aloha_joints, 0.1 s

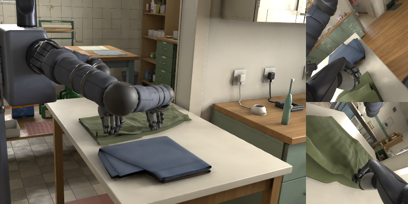R joints 56 73 -71 110 111 -44 -65, 469 -243 20, 22 12 -97, 15 98 15, 0, tips 12 49 122, 21 45 124, 2 49 126, -13 47 122, -28 49 109. L joints 71 -13 -90 100 61 -62 19, 251 -263 46, 0 0 -100, 8 100 0, 0, tips 14 -44 122, 22 -56 125, 3 -56 125, -13 -59 121, -28 -60 109. Torso joints 610. Base. Camera -237 -1319 502, 52 81 -28, 85 -53 5
[1.240, -0.219, -1.569, 1.751, 1.064, -1.083, 0.335, 0.00, 0.014, -0.044, 0.122, 0.022, -0.056, 0.125, 0.003, -0.056, 0.125, -0.013, -0.059, 0.121, -0.028, -0.060, 0.109, 0.976, 1.279, -1.239, 1.923, 1.930, -0.759, -1.143, 0.00, 0.012, 0.049, 0.122, 0.021, 0.045, 0.124, 0.002, 0.049, 0.126, -0.013, 0.047, 0.122, -0.028, 0.049, 0.109, 0.610, 0.000, 0.000, 0.000]

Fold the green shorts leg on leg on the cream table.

[1.250, -0.209, -1.557, 1.777, 1.071, -1.098, 0.347, 0.22, 0.015, -0.026, 0.124, 0.022, -0.067, 0.126, 0.003, -0.067, 0.126, -0.013, -0.067, 0.121, -0.028, -0.068, 0.109, 0.976, 1.279, -1.239, 1.924, 1.929, -0.759, -1.142, 0.00, 0.021, 0.083, 0.100, 0.018, 0.024, 0.112, 0.006, 0.035, 0.118, -0.013, 0.047, 0.122, -0.027, 0.049, 0.109, 0.610, 0.000, 0.000, 0.000]
